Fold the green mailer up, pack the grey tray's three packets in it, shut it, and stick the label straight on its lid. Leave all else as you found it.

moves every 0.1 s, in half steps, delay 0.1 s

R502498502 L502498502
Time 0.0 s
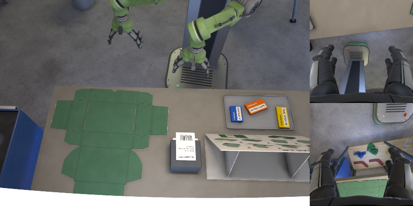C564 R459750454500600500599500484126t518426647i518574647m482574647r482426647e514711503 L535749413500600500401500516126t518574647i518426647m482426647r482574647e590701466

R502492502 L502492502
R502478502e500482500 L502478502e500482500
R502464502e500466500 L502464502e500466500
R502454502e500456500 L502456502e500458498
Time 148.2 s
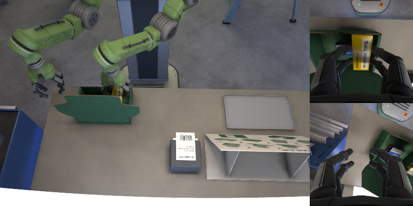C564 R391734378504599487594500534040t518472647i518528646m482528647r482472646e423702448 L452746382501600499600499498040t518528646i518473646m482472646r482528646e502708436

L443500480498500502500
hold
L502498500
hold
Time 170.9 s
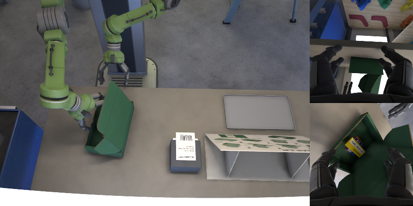C564 R440733352531593519571464561123t518430647i518569647m482569647r482431646e405678416 L447767408495577436600504497095t518555647i518445647m482445647r482555647e511719495

hold
R498500502
hold
hold
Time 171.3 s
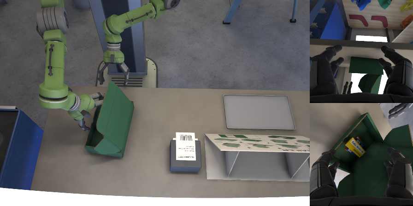C564 R439734352531593519571464561123t518430647i518569647m482569647r482431646e405678416 L447767408495577436600504497095t518555647i518445647m482445647r482555647e511719495

hold
R476496507 L516464501506510496500
R452494510 L532430499514522492500
R444494512 L538422499516526491500
R446496510t500503500i500498500m500498500r500503500 L540430497516524491500t500496500i500502500m500502500r500498500
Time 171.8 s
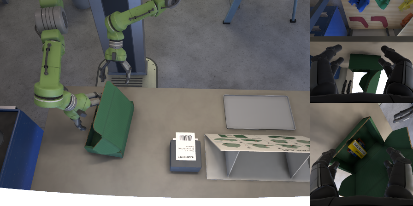C564 R434733353531593519571464561123t518430647i518569647m482569647r482431646e403678417 L450759408492580440599501489095t518556647i518445647m482445647r482555647e510718499

R460498505500506502500t500504501i500496501m500495501r500506502 L546444493514524492500t500495500i500504500m500504500r500496500
R476502501500512504500t500511502i500484503m500484503r500517503 L554456486514522492500t500488500i500514500m500515500r500486500
R488504496500516506500t500503500i500497500m500497500r500504500 L560466484514522492500t500497500i500503500m500504500r500497500
R496504494500518506500t500501499i500499499m500499499r500501499 L562470484514522492500t500497500i500504500m500505500r500496500
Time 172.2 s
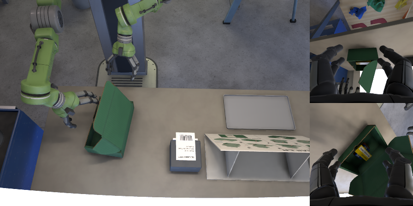C564 R426733354531593518574465557113t518435648i518564648m482564648r482437648e399679419 L460747407487587452596498471084t518550647i518450647m482449647r482550647e502717502

R498504492500520506500t500499499i500502498m500502498r500498498 L564472484514522492500t500504500i500503500m500503500r500497500
R498506494500520506500t500503500i500497499m500496499r500501499 L564472484512522492500t500494500i500516499m500516499r500484499
R498506494498520506500i500498499m500497499r500503499 L564472484512522492500t500499500i500503500m500504500r500497500
R498504494498520506500t500507500i500495500m500495500r500504500 L565474480514522492500t500494500i500504500m500505500r500496500
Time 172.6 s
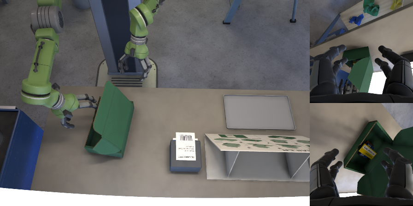C564 R425734352529595514583468546107t518438647i518561647m482560647r482440647e399680420 L474741403484591463589497455075t518548647i518457647m482458647r482543647e493716496

R498504494500520506500t500510500m500496500r500504500 L569478474514522492500t500491500i500503500m500502500r500498500
R500506494500520506500t500510499i500494500m500493500r500507500 L575478468514522490500t500495500i500511499m500510499r500489499
R498506494498518506500t500507500i500490500m500496500r500505500 L579480461514522490500t500487498i500525495m500525495r500475495
R498504494498518506500t500505500i500489500m500494500r500506500 L581482457514522492500t500497500i500502500m500503500r500497500
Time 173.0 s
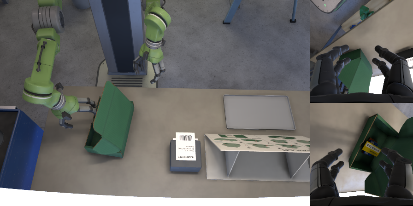C564 R424736350526596509590472532092t518448647i518556647m482555647r482445647e399681420 L489736397484596475580498441059t518539647i518464647m482464646r482536647e491712481

R498504494500520506500t500505500i500490500r500505500 L583484457514522492500t500495500i500501501m500501501r500499501
R498504494500520506500t500505500i500495500m500493500r500507500 L577484461512520492500t500496501
R498504494498520504500t500506500i500496500m500490500r500510500 L547490476506512494500
R498506494498520504500t500506500i500496500m500488500r500507500 L516496493t500498500i500503500m500503500r500497500
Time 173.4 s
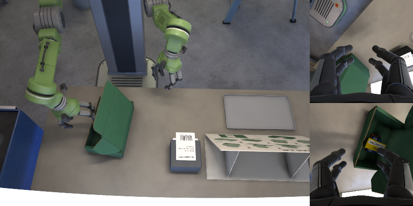C564 R424737347523597505595477519074t518455647i518545647m482549647r482452647e400682421 L507732388486598487570501429045t518532647i518471646m482472646r482528646e496702464

R498508494498520506500t500506500i500496500m500490500r500505500e502504498 Lt500494499i500510498m500510498r500490498e498484506
R502508492498520506500t500507500i500493500m500495500r500507500e508508492 Lt500498500i500499500m500499500r500501500
R506510492500518506500t500504500i500490500m500495500r500505500e510504492 Lt500499500i500498500r500503500
R510514490500518506500t500505500i500493500m500495500r500507500e512500490 Li500495501r500505501
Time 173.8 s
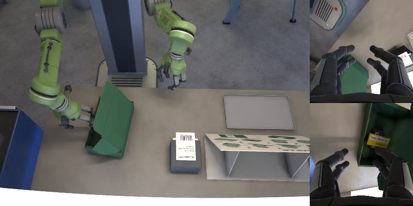C564 R424739345519598501598481504063t518462647i518540647m482537647r482460647e401683421 L509732387487598488569500427034t518527646i518477646m482477646r482523646e496699463

R514516486498518506500t500505500i500495500m500495500r500505500
R516520485498518504500t500505500i500494500m500495500r500507500 Lm500499500
R514528490500516504500t500506500m500495500
R510536494498510504500t500506500i500494500m500494500r500505500 L498498504
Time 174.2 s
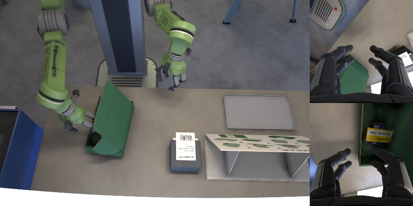C564 R427743342515599499598485490049t518468647i518532647m482532647r482467647e403683419 L509732387487598488569500427040t518528647i518472647m482472646r482528647e496699463

R504544498498506502500r500505500
R500550502t500506498i500490498m500491498r500509498
R498548502t500503500i500497500m500498500r500502500
R498544502t500501500i500498500m500499500r500502500
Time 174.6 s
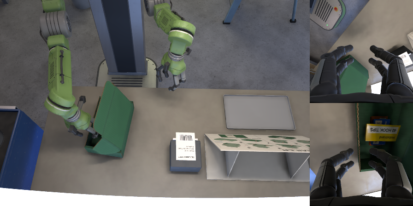C564 R428753341513599498598487485035t518475647i518526647m482526647r482473646e405685417 L509732387487598488569500427040t518528647i518472647m482472646r482528647e496699463

R498526502t500510497i500487496m500487496r500513496
Rt500501500i500499500m500498500r500501500
Rt500504499i500493498m500494499r500506499
Rt500498502i500502502m500502502r500498502
